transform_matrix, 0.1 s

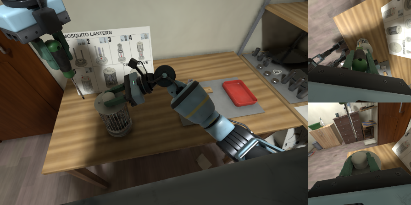R 512 75 960, 1 95 -31, 100 -2 -1, 40. L 510 149 1130, 1 2 -100, 80 -60 0, 32. Base. Head -12 52. Camera 172 -16 1338, 60 -13 -79, -21 -98 0
right matrix: 0.015 1.000 0.014 0.512 0.306 -0.017 0.952 0.075 0.952 -0.010 -0.306 0.960; gripper: 0.040
left matrix: 0.599 0.801 0.012 0.510 0.801 -0.599 0.022 0.149 0.025 -0.004 -1.000 1.130; gripper: 0.032
base: 0.000 0.000 0.000
head: -0.209 0.909

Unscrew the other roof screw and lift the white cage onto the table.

right matrix: 0.015 1.000 0.013 0.511 0.305 -0.016 0.952 0.075 0.952 -0.010 -0.305 0.961; gripper: 0.001
left matrix: 0.599 0.801 0.012 0.510 0.801 -0.599 0.022 0.149 0.025 -0.003 -1.000 1.130; gripper: 0.000
